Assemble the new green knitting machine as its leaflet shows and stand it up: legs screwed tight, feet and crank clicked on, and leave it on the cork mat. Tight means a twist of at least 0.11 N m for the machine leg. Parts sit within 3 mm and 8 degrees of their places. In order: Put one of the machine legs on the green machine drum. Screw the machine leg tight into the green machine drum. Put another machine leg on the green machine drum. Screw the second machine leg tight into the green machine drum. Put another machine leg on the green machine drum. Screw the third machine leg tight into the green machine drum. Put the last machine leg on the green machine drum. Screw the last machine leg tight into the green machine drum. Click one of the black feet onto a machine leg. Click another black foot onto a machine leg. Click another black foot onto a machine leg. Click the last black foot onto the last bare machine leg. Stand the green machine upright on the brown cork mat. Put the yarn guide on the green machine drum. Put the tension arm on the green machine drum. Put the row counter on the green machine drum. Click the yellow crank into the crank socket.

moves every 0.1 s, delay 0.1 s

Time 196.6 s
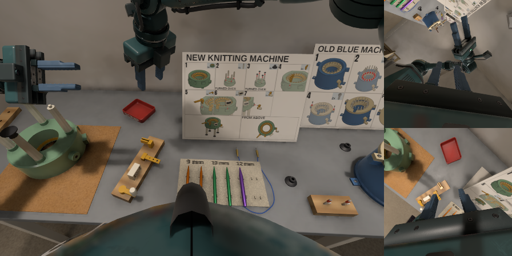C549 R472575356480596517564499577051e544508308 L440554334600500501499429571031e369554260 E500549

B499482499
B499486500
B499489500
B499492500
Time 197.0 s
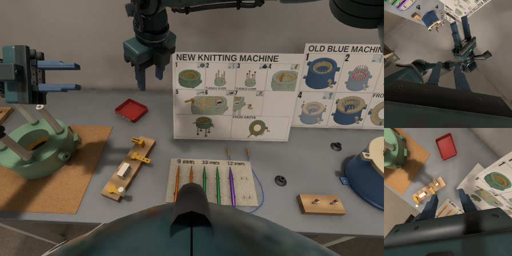C549 R472575356480596517564499577051e545508308 L440554334600500501499429571031e370554260 E500549

B500494500
hold
hold
hold
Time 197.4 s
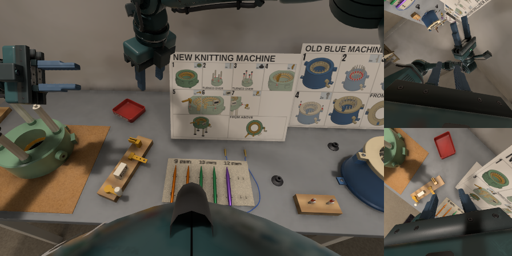C549 R472575356480596517564499577051e545508308 L440554334600500501499429571031e370554260 E500549

hold
L501500500
hold
hold
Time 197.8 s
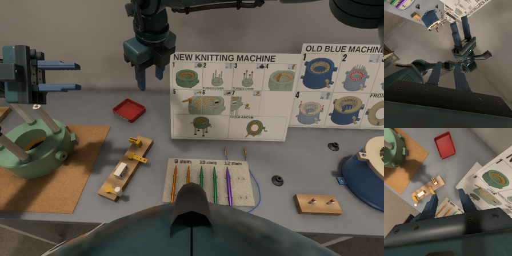C549 R472575356480596517564499577051e546508308 L440554334600500501499429571031e370554260 E500549

hold
R519509492499499499500
R538518484498498497497
R547521482498498497500
R546522481498498497500
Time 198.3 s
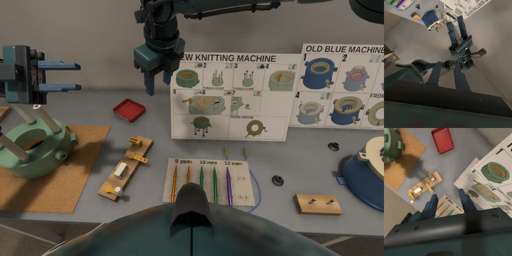C549 R480579353482597516563499578049e553506308 L440554334600500501499429571031e370554260 E500549

R546522481497499497500
R547522481497498496500
R546521481498498496500e532497493
R546522481498498497497e531498491
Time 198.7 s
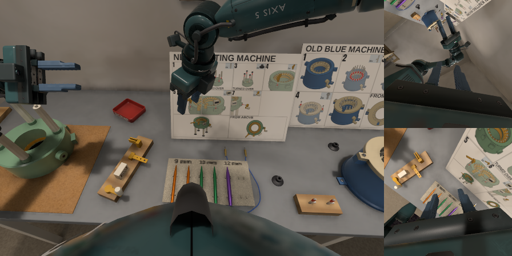C549 R499588345486598513561499579048e569505307 L440554334600500501499429571031e370554260 E500549

R546522481497498497500
R546522481497498497500e536508491
R546521481497498496500e542521492
R547522480497499496500e546530490
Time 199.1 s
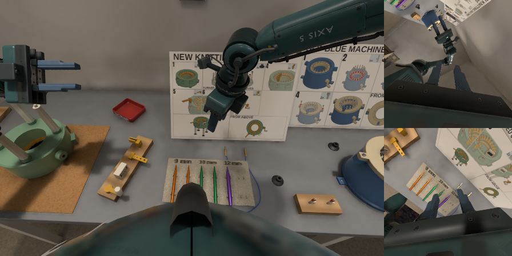C549 R519597337489599509558499581045e583506303 L440554334600500501499429571031e370554260 E500549

R546522481498499497500e546531485
R545522481498498497497e543529481
R546522481497498497500e539528478
R546521482497498497500e535524475
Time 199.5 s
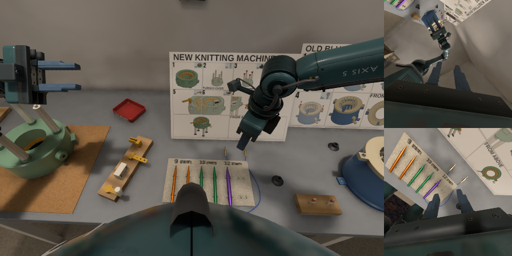C549 R538607328494600506556499583042e603519297 L440554334600500501499429571031e370554260 E500549

R547522481497498497500e534525471
R545523481498498496500e529525471
R539525484498498497500e523524474
R529526488498499498500e515523481
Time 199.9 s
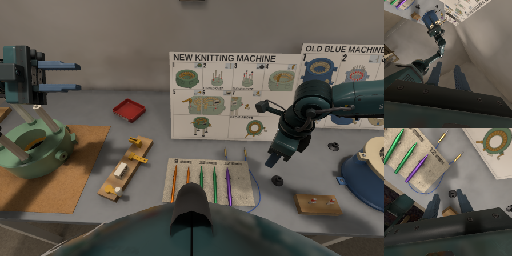C549 R558616321498600502554500584042e618529285 L440554334600500501499429571031e370554260 E500549

R517529494
R506529498
R501518500
R500507500
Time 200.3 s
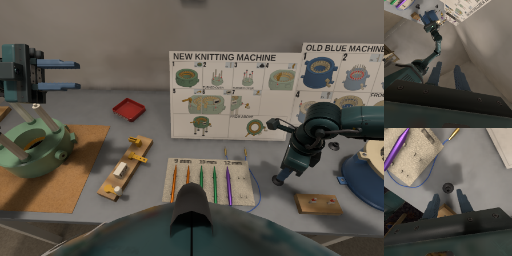C549 R566627317500600500553500585042e622537281 L440553334600500501499429571031e370554260 E500549

hold
hold
R501508499500500500494
R503516497
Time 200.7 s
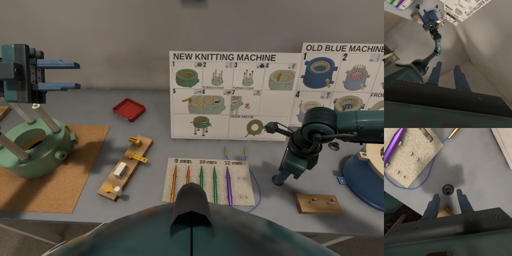C549 R566629317500600500553500585042e621537282 L440553334600500501499429571031e370554260 E500549

R503518497
R501515499
R500508500
hold
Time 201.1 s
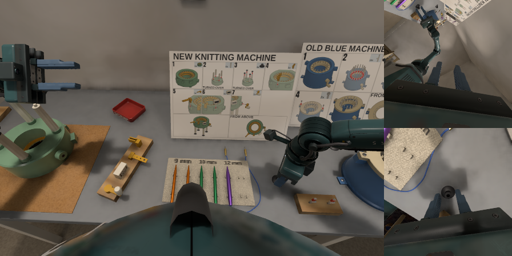C549 R567636316500600500553500585036e621540283 L440553334600500501499429571031e370554260 E500549

hold
R500500500500500500474
hold
hold
hold
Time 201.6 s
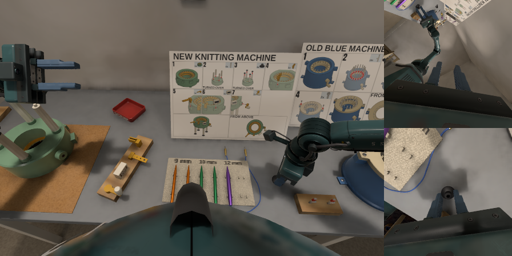C549 R567637316500600500553500585023e620541283 L440553334600500501499429571031e370554260 E500549

hold
hold
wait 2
R498483501 L518509495500500500505
R493466501500500502500 L537518490500500500510
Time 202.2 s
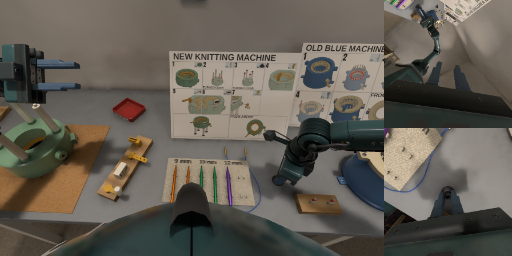C549 R567636316500600500553500585017e620541283 L441553334600500501499429571031e370554260 E500549

R477460501500502514500 L546523486
R460463502499503528500e511495481 L546523486500500500505
R450464504498504535500e510500484 L545522487
R447462505498504536500e506503489 L545522488500500500506
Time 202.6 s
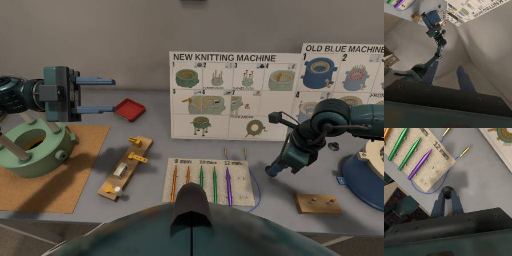C549 R555620317474597500554515583017e624538277 L460564329600500501499429571046e372558261 E500549

R446461505497504536500e504507493 L545523488
R446459505497504537500e502511496 L545522487500500501503
R448459505496504537500 L544520488
R450458505496503537500 L542515491
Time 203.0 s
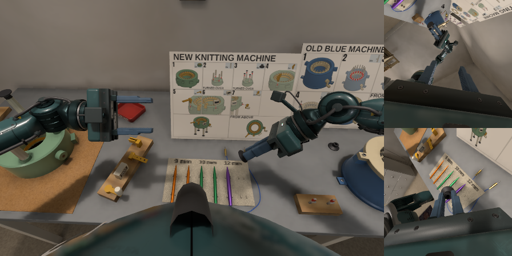C549 R533603319430571499543544579017e626540274 L479573324600500501499429571055e376566265 E500549

R450457505496503537500 L538510494e515512517
R451457506495503537500 L532504498
R453457505495502536500 L518501500
R457460505495501534500 L506500500
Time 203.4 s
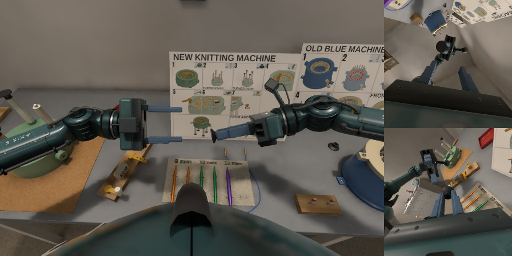C549 R512585321403526498516566573017e623551277 L494576322600500501499429571055e382571272 E500549

R473474504497501522500
R490491502499501509500
R499499500
hold
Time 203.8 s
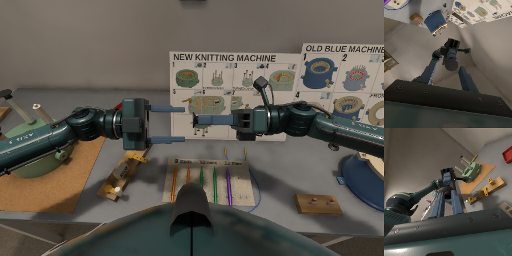C549 R503576322400500499499571571017e617563280 L495576322600500501499429571055e383572273 E500549

L501500501500500500492
L508496503
R500500500 L516493505
L520494504
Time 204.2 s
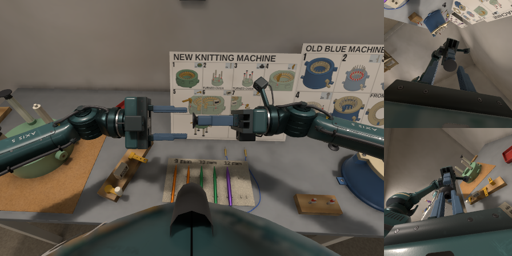C549 R503576322400500499499571571017e617564280 L497575323600500501499429571047e384572274 E500549

L518498502
L510500500
L503500500
hold
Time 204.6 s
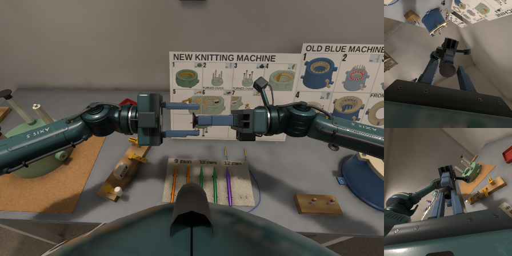C549 R503576322400500499499571571017e617564280 L503574324600500501499429571047e388573279 E500549

L500500500500500500479
hold
hold
hold
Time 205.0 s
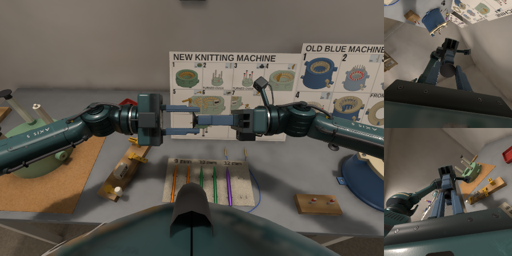C549 R503576322400500499499571571017e617563280 L503574324600500501499429571035e388573279 E500549

hold
hold
R500500500500500500513
hold
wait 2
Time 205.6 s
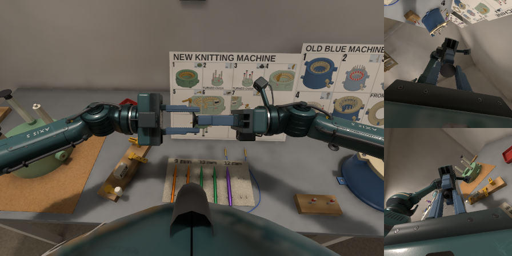C549 R503576322400500499499571571027e617564280 L503574324600500501499429571035e388573279 E500549

R509500500
R525500500
R529500500 L488501503500500505500
R516500500 L466503508500500514500
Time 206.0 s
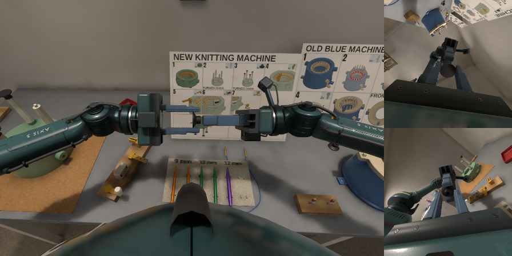C549 R507576322400500499499571571030e620562277 L503574324600500501499429571035e388573279 E500549

R503500500 L449504513499500520500
L444504514498500523500e476453490
L444504514498500523500e481459489
L443504515499500523500
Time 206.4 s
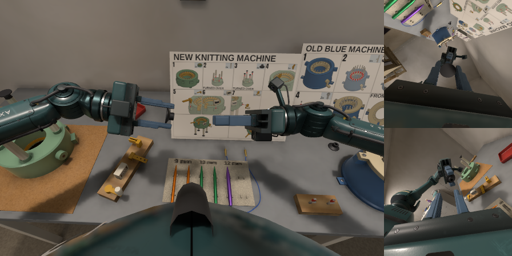C549 R511576322400500499499571571030e622561274 L485576328597525501516433572035e378557275 E500549

L442505515499500524500
L442504514499500524500
L442503514499500524500
L442503514499499523500
